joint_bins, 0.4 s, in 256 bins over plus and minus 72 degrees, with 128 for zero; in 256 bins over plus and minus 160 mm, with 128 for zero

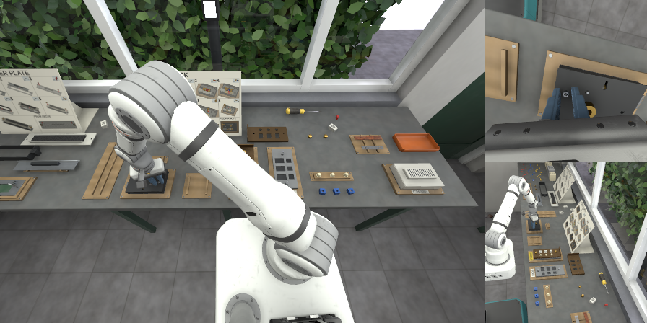R joints -57 45 99 0 36 -138, 365 469 49, 0 1 -100, -25 97 1, 18. Torso joints 545. Base. Camera -7 145 742, 54 -4 -84, -7 -100 0

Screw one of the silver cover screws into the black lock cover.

128 128 128 128 128 84 0 128 128 128 128
